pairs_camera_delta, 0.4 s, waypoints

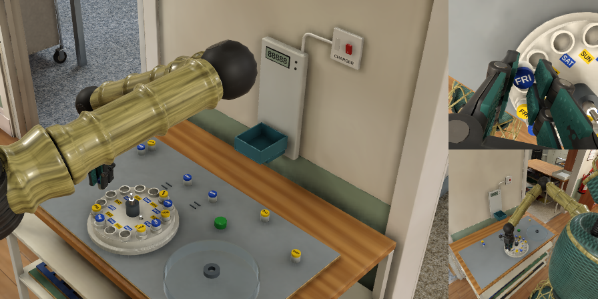R -328 73 1823, -2 81 59, 93 24 -30, 21. Base. Camera 1243, 2 -81 -58

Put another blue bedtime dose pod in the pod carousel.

position x=+0 y=+30 z=-20 rotation rx=-0.6 ry=-2.8 rz=-2.3 grip=-5 | base forward=+0 left=+0 turn_left=+0.0
